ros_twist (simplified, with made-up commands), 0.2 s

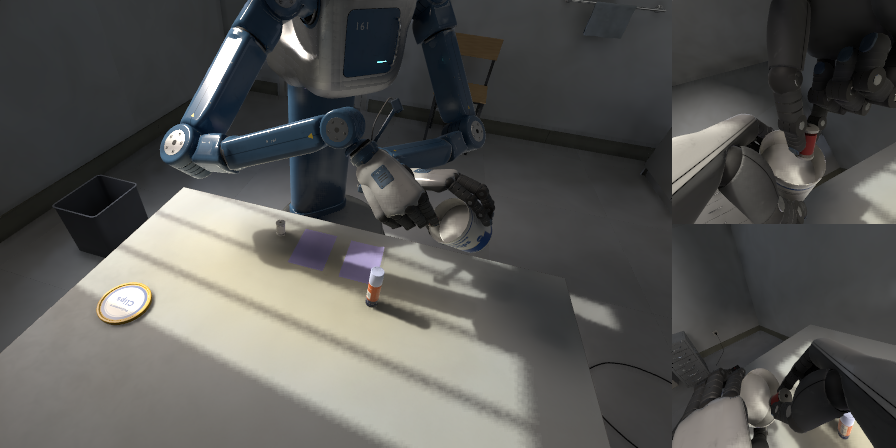R 695 -149 219, 17 66 -73, 97 -25 -1, 2, tips 21 49 177, 22 83 179, 10 64 91, -15 60 82, -31 58 74. L 723 -60 170, 77 22 -60, -50 -37 -78, 96, tips 22 -13 177, 29 -132 180, 5 -128 178, -17 -129 173, -39 -131 153. Camera 1119 -658 717, -64 40 -66, 48 88 6

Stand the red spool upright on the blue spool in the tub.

right_twist: {linear: {x: 0.028, y: 0.056, z: -0.047}, angular: {x: 0.00, y: 0.00, z: -0.02}}
right_gripper: {position: 0.000}
right_thumb: {thumb_x: 0.006, thumb_y: 0.000, thumb_z: 0.000}
right_index: {index_x: 0.000, index_y: 0.000, index_z: 0.000}
right_middle: {middle_x: 0.000, middle_y: 0.000, middle_z: 0.000}
right_ring: {ring_x: 0.000, ring_y: 0.000, ring_z: 0.000}
right_little: {little_x: 0.000, little_y: 0.000, little_z: 0.000}
left_twist: {linear: {x: 0.000, y: -0.001, z: 0.000}, angular: {x: 0.00, y: 0.00, z: 0.00}}
left_gripper: {position: 0.081}
left_thumb: {thumb_x: -0.006, thumb_y: -0.004, thumb_z: 0.000}
left_index: {index_x: 0.000, index_y: 0.000, index_z: 0.000}
left_middle: {middle_x: 0.000, middle_y: 0.000, middle_z: 0.000}
left_ring: {ring_x: 0.000, ring_y: 0.000, ring_z: 0.000}
left_little: {little_x: 0.000, little_y: 0.000, little_z: 0.000}
